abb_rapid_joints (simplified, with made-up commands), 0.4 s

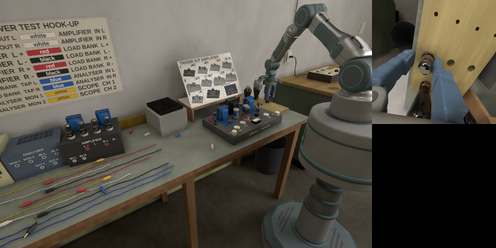R joints 37 54 90 0 36 -19, 520 -364 38, 0 0 -100, 31 95 0, 42. Torso joints 253. Base. Camera 31 987 589, 62 -61 -49, -73 -69 -7
MoveAbsJ [36.6,54.1,89.7,0.1,35.7,-18.8], v10, fine, tool0;
g_MoveTo 42.1;
Set_torso [253.3];
Set_base [0.0,0.0,0.0];

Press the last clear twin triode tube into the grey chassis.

MoveAbsJ [36.5,54.0,89.9,-0.4,35.4,-18.3], v10, fine, tool0;
g_MoveTo 38.1;
Set_base [0.0,0.1,0.0];
